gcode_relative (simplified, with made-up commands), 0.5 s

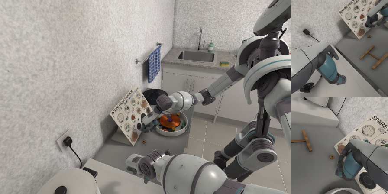R 609 124 850, 1 0 -100, 83 56 1, 2, tips 24 41 133, 27 71 135, 9 56 78. L 522 501 955, 1 0 -100, -95 31 -1, 50, tips 21 -10 153, 21 -106 155, 8 -54 93. Base. Camera 301 879 1702, 33 -76 -56, -93 -37 -4

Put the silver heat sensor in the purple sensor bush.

T1 G91 G1 X-51.5 Y-101.9 Z12.2 A-0.3 B0.0 C-3.2 S0.0
T2 G91 G1 X0.0 Y0.0 Z0.0 A0.0 B0.0 C0.0 S49.4
